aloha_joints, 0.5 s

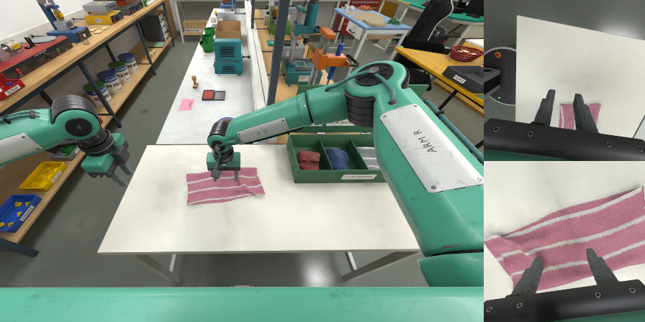R joints 97 4 -119 88 -82 61 -101, 547 63 61, 0 1 -100, -2 100 1, 68. L joints 87 72 -86 126 89 -91 -36, 452 338 197, 1 0 -100, 100 0 1, 29. Torso joints 693. Base. Head 0 49. Camera 134 3 632, 66 0 -75, 0 -100 0
[1.523, 1.258, -1.505, 2.201, 1.562, -1.587, -0.625, 0.26, 1.692, 0.071, -2.077, 1.543, -1.424, 1.073, -1.757, 0.61, 0.693, 0.000, 0.000, 0.000, -0.001, 0.849]

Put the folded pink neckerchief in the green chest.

[1.524, 1.258, -1.504, 2.201, 1.563, -1.588, -0.625, 0.26, 1.629, 0.033, -2.093, 1.474, -1.460, 1.055, -1.877, 0.64, 0.693, 0.000, 0.000, 0.000, -0.001, 0.848]
